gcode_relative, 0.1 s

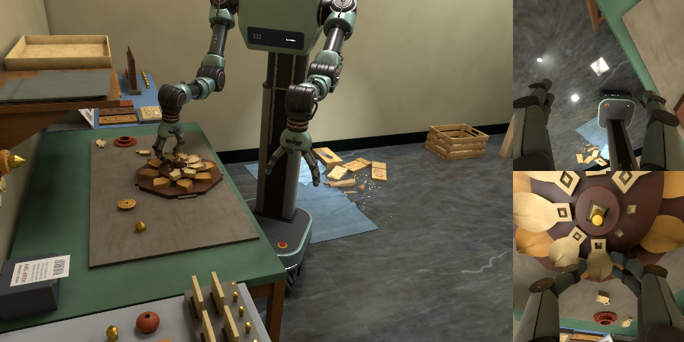R 538 -251 72, -8 -15 -98, 89 -45 0, 30, tips 0 -24 145, 12 23 146, -12 23 146. L 656 237 160, 0 0 -100, 0 -100 0, 126, tips 0 75 145, 12 -74 147, -12 -74 147. Base. Camera 1688 456 720, -84 -27 -47, -33 94 5

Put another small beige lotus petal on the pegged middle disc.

T1 G91 G1 X0.0 Y-0.1 Z-1.4 A0.0 B0.0 C0.0 S15.1
